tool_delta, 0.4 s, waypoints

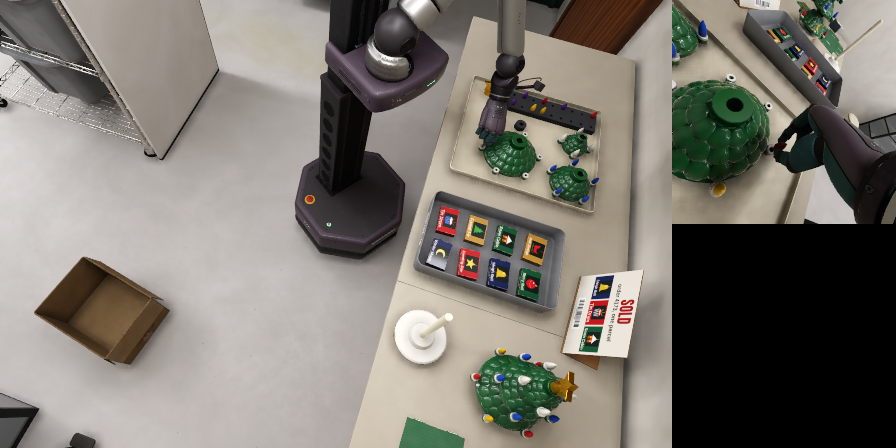R 534 1049 777, 0 100 0, -15 0 -99, 2, tips 15 33 124, 16 57 125, 7 45 64, -10 42 56, -22 41 51. Base. Camera 1953, 4 91 41, 100 -5 0

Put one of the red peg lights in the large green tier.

R500500518500500500498t503514496i502486495m500500500r500500500l500500500 B500500500
